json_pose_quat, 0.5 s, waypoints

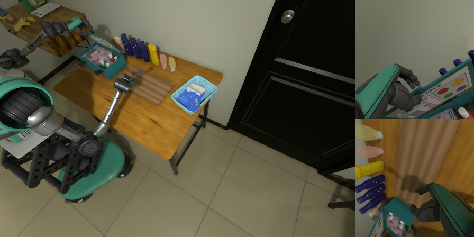R 512 -255 855, 54 84 -7, 20 -21 -96, 43, tips 18 50 120, 21 107 124, 4 110 125, -10 40 66, -22 39 59. L 647 88 969, 53 -4 -85, -84 8 -53, 20, tips 15 -29 124, 24 -64 125, 7 -64 125, -10 -40 66, -21 -39 60. Base. Camera 47 -903 1528, 43 30 -86, 47 -88 -7
{"right": {"position": [0.512, -0.255, 0.855], "rotation": [0.620, -0.724, 0.104, -0.285], "gripper": 0.043, "thumb": [0.018, 0.050, 0.120], "index": [0.021, 0.107, 0.124], "middle": [0.004, 0.110, 0.125], "ring": [-0.010, 0.040, 0.066], "little": [-0.022, 0.039, 0.059]}, "left": {"position": [0.647, 0.088, 0.969], "rotation": [0.189, -0.646, 0.711, -0.202], "gripper": 0.020, "thumb": [0.015, -0.029, 0.124], "index": [0.024, -0.064, 0.125], "middle": [0.007, -0.064, 0.125], "ring": [-0.010, -0.040, 0.066], "little": [-0.021, -0.039, 0.060]}, "base": [0.000, 0.000, 0.000]}

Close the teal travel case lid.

{"right": {"rotation": [0.623, -0.722, 0.100, -0.285], "index": [0.021, 0.109, 0.124], "little": [-0.021, 0.039, 0.059]}, "left": {"position": [0.607, 0.091, 0.942], "rotation": [0.217, -0.638, 0.700, -0.235], "gripper": 0.019, "thumb": [0.015, -0.030, 0.124]}}
